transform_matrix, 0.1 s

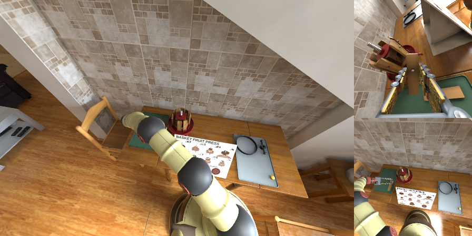R 584 378 907, 25 -74 -62, -84 15 -52, 35. Base. Camera 53 207 1748, 61 5 -79, 9 -100 1
matrix: -0.475 -0.843 0.253 0.584 -0.654 0.146 -0.742 0.378 0.589 -0.518 -0.620 0.907; gripper: 0.035
base: 0.000 0.000 0.000

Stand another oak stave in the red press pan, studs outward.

matrix: -0.239 -0.880 0.411 0.594 -0.561 -0.220 -0.798 0.349 0.792 -0.422 -0.441 0.931; gripper: 0.025
